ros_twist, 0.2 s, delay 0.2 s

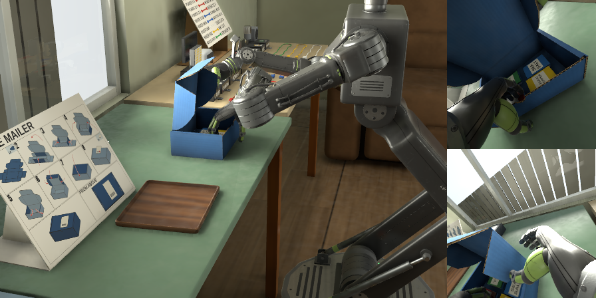R 568 -131 145, 5 90 -42, 100 -6 0, 63, tips 15 7 124, 21 85 126, 4 84 125, -13 85 122, -27 87 110. L 438 30 35, -5 0 -100, -100 2 5, 61, tips 15 -9 124, 22 -86 126, 3 -84 125, -13 -84 122, -27 -87 109. Base. Camera 53 1815 727, 20 -91 -37, -98 -22 -1

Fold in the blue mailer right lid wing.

right_twist: {linear: {x: 0.023, y: 0.073, z: 0.026}, angular: {x: 0.00, y: 0.00, z: 0.00}}
right_gripper: {position: 0.064}
right_thumb: {thumb_x: -0.001, thumb_y: 0.008, thumb_z: 0.003}
right_index: {index_x: 0.000, index_y: 0.000, index_z: 0.000}
right_middle: {middle_x: 0.000, middle_y: 0.000, middle_z: 0.000}
right_ring: {ring_x: 0.000, ring_y: 0.000, ring_z: 0.000}
right_little: {little_x: 0.000, little_y: 0.000, little_z: 0.000}
left_twist: {linear: {x: 0.000, y: 0.000, z: 0.000}, angular: {x: 0.00, y: 0.00, z: 0.00}}
left_gripper: {position: 0.066}
left_thumb: {thumb_x: 0.000, thumb_y: 0.000, thumb_z: 0.000}
left_index: {index_x: -0.001, index_y: 0.005, index_z: 0.000}
left_middle: {middle_x: 0.000, middle_y: 0.000, middle_z: 0.000}
left_ring: {ring_x: 0.000, ring_y: 0.000, ring_z: 0.000}
left_little: {little_x: 0.000, little_y: 0.000, little_z: 0.000}
cmd_vel: {linear: {x: 0.000, y: 0.000}, angular: {z: 0.00}}
